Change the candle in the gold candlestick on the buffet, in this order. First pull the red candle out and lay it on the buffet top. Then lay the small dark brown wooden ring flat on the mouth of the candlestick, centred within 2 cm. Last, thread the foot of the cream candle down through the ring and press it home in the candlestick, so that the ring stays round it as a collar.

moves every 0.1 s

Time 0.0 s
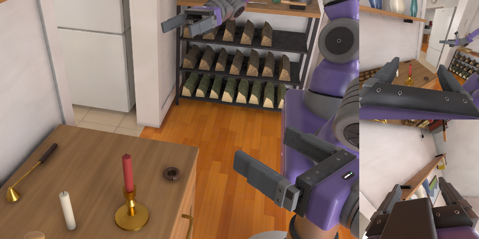C534 R497582476430508429569481430094e587520512 L528574346439507579579506561094e625538329

hold
Le495492503
Le485481507
Le478474511
Le474474512
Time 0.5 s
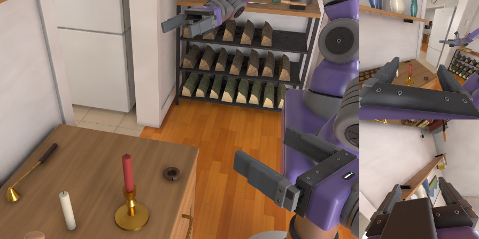C534 R497582476430508429569481430094e587520512 L528574346439507579579506561094e620531331

Le473475512
Le471477512
Le469479512
Le467481512
Le466483512
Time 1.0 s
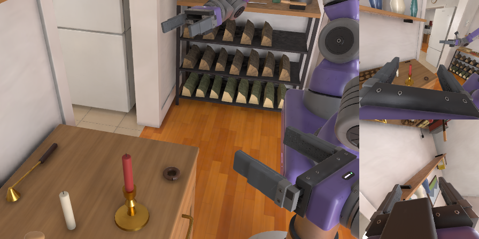C534 R497582476430508429569481430094e587520512 L528574346439507579579506561094e604519337

R500501499500500500466 L499501501500500500471e467487511
R498503494501500500500 L496508505500499500500e483496503
R496507487502500499500 L492516510500498499500e498504494
R494511478504500498500 L486526516500496499500
R491515471506500498500 L481535520499494498500
